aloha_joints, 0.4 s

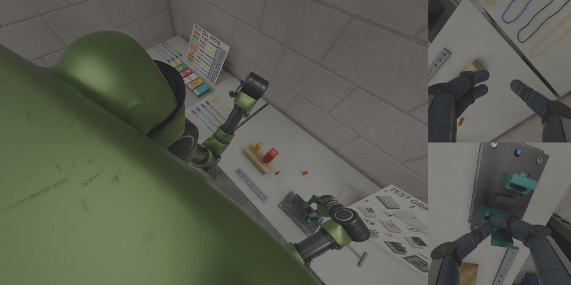R joints 11 -10 119 21 -80 152, 428 -246 119, -10 4 -99, -93 -35 8, 9, tips 0 -17 144, 12 -2 142, -12 20 147. L joints 4 11 129 -23 -105 -157, 492 292 301, 0 0 -100, 77 64 0, 29, tips 0 24 145, 12 -22 146, -12 -23 147. Torso joints 724. Base. Camera 74 46 888, 29 33 -90, 75 -66 0
[0.075, 0.190, 2.260, -0.395, -1.828, -2.741, 0.23, 0.000, 0.024, 0.145, 0.012, -0.022, 0.146, -0.012, -0.023, 0.147, 0.193, -0.175, 2.079, 0.365, -1.392, 2.652, 0.07, 0.000, -0.017, 0.144, 0.012, -0.002, 0.142, -0.012, 0.020, 0.147, 0.724, 0.000, 0.000, 0.000]

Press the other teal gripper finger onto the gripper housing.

[0.075, 0.191, 2.259, -0.395, -1.827, -2.741, 0.23, 0.000, 0.024, 0.145, 0.012, -0.023, 0.146, -0.012, -0.023, 0.146, 0.196, -0.182, 2.047, 0.370, -1.355, 2.635, 0.00, 0.000, -0.006, 0.141, 0.012, -0.004, 0.142, -0.012, 0.003, 0.140, 0.724, 0.000, 0.000, 0.000]
